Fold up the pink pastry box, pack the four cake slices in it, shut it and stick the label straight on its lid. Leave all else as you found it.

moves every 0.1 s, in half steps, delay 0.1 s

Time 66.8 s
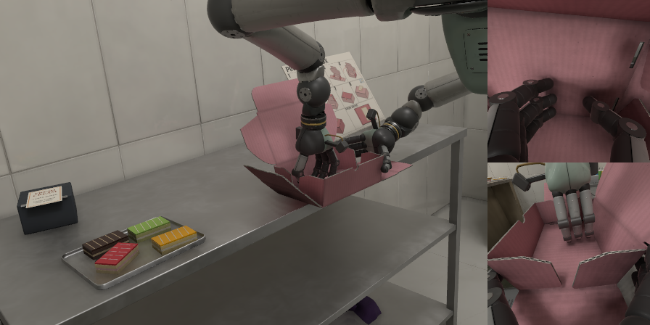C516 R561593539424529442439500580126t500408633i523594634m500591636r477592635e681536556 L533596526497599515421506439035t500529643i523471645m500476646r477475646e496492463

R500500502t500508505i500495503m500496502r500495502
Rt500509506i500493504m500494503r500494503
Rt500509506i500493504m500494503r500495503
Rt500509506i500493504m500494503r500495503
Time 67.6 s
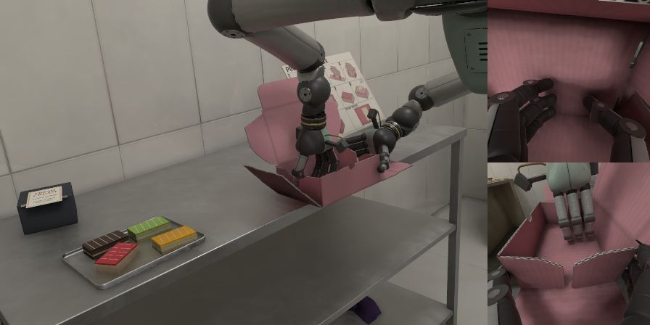C516 R562593539424529442439500579126t500417639i523584640m500581641r477580642e682536556 L533596526497599515421506439035t500529643i523471645m500476646r477475646e496492463

Rt500511505m500494503r500497502
Rt500512505m500494503r500497501
Rt500513506m500493503r500496502
R496500502m500493503r500495502
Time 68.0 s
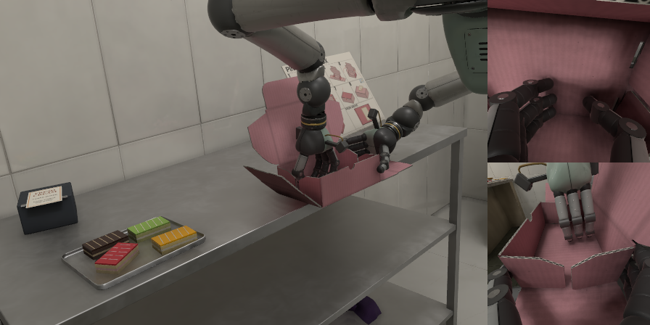C516 R562593539424529442439500579126t500418640i523581641m500579642r477578643e682536556 L533596526497599515421506439035t500529643i523471645m500476646r477475646e496492463

Rt500516507i500496502m500491504r500492504
R496500502t500519508i500489506m500488506r500489505
R498500504i500489505r500489505
Ri500491505r500488505
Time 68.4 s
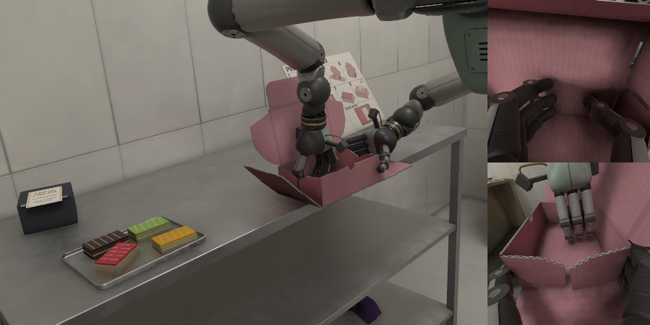C516 R562592539424529442439500580126t500418640i523577644m500576644r477576645e682536556 L533596526497599515421506439035t500529643i523471645m500476646r477475646e496492463

Ri500493503r500489504
Rt500519508
Rt500519508i500493503
hold
R496502500t500518508i500493503m500491503
L503520494r500501500
L503490494t500498501i500502501m500497501r500497501
L505450492t500506502i500495502m500490501r500491501
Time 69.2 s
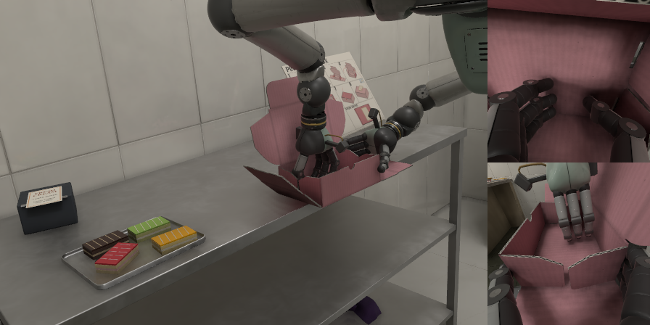C516 R562592540424529442440500580126t500416640i523575645m500575645r477575645e682536556 L534596526497599515421506439034t500528643i523472645m500476646r477476646e495491462

Rt500518507i500492503m500492503r500489504 L503414494t500514502i500488501m500486501r500486501
L501404488t500514501i500488500m500487500r500488500e490440483
L490410479502500496500r500492500e480444464
L478414467507500489500
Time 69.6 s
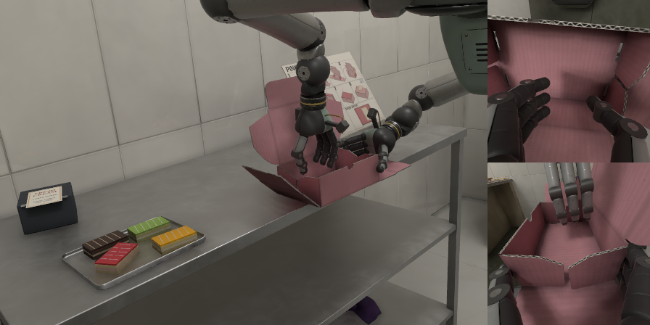C516 R562592540424529442440500580126t500417640i523576645m500575645r477575645e682536556 L534579524498599516421508439057t500538645i523462647m500463647r477463647e492480457

L460428447512500479500i500499500
L445440431517502472500
L438450421520502468500
Ri500491503m500492503r500488504 L436454420522500466500
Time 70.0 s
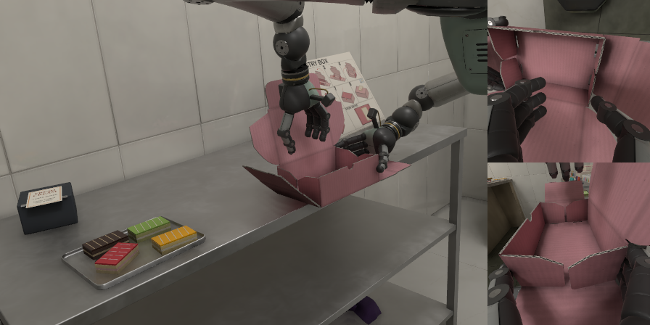C516 R561592540424529442440500580126t500417640i523576645m500575645r477575645e682536556 L524564512514596526423527442063t500541645i523460646m500460647r477461647e480479424

L434456422522500466500e492520320
L432464422522500466500
Ri500490504r500487504 L432492426519502470500
L429524430517502474500
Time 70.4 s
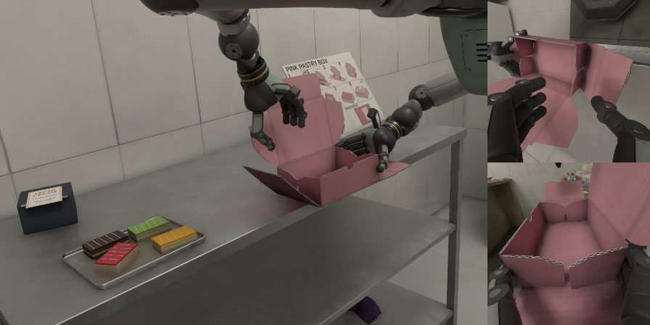C516 R561592540424529442440500580126t500417640i523575645m500575645r477575645e682536556 L510555496536584541433554449063t500541645i523460646m500460647r477461647e482484388

L432554442515500477500
L437576451512500481500
L443582455510500485500
L446582458510500485500
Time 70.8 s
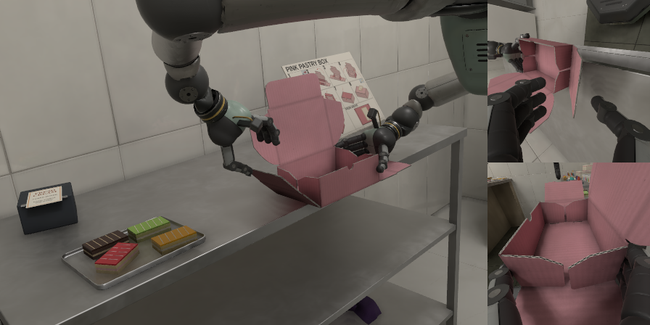C516 R561592540424529442440500580126t500416640i523575645m500575645r477575645e682536556 L495568484549572549443569456063t500541645i523460646m500460647r477461647e485491378

Ri500489504m500493503r500487505 L463582472512500483500
L487578489514500481500e488530531
L515564510514500481500
L537542526514500481500
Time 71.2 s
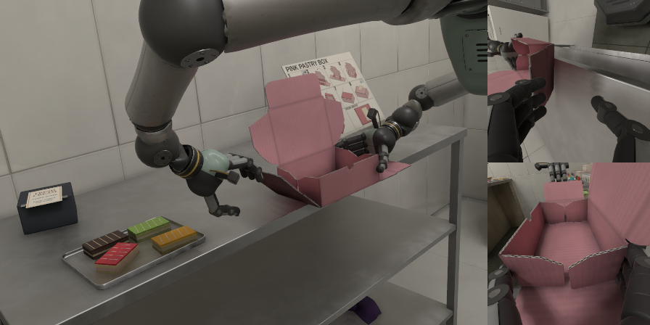C516 R561592540424529442440500580126t500416640i523575645m500575645r477575646e682536556 L489585479559559555453581464063t500541645i523460646m500460647r477461647e483498384

Ri500488504r500486504 L549512534512500485500
L549484534511498489500
L547470533507498493500
L545470531505500494500
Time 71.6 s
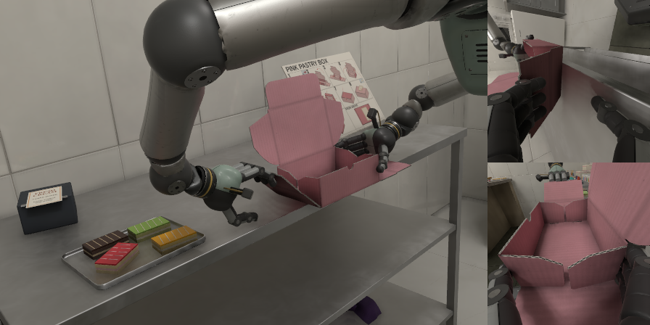C516 R561592540424529442440500580126t500416640i523574645m500575645r477574646e682536556 L499586486564547560462588471063t500541645i523460646m500460647r477461647e483502385

L545470533502500496500
L545472533502500496500
Ri500487504r500485504 L545476531
L545482531
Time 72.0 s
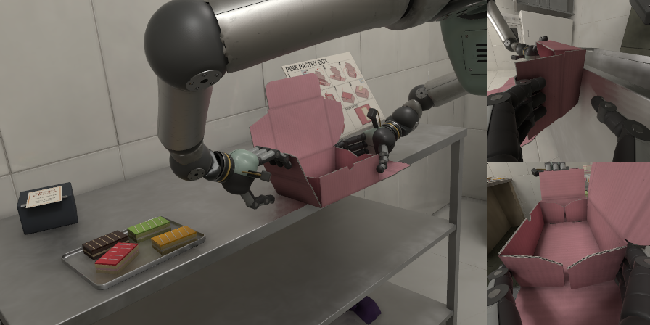C516 R561592540424529442440500580126t500416640i523574645m500575646r477574646e682536556 L509580494566544561465590473063t500541645i523461646m500460647r477461647e483502386

L545490533500502500500
L545496533498502502500t500499500i500501500m500501500r500501500
L541502531493502507500t500497500e492498533
L539504527490500513500t500492499i500504500m500504500r500504500e490492537
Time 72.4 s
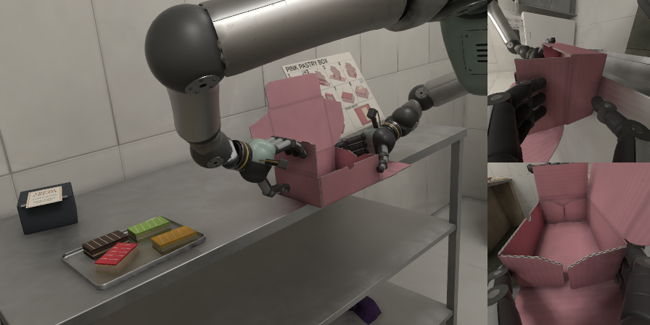C516 R561592540424529442440500580126t500415639i523573646m500575646r477574646e682536556 L518578501566546559464589472063t500541645i523461646m500460647r477461647e482503392

L534508522484500520500t500483497i500509499m500509499r500509499e492490533
L528514519477500530500t500473493i500514498m500515498r500515497e491488543
L523520515471500539500t500472491i500517497m500517497r500517496e489480561
L517524510467500545500t500507502i500501501m500499501r500498501e489476577
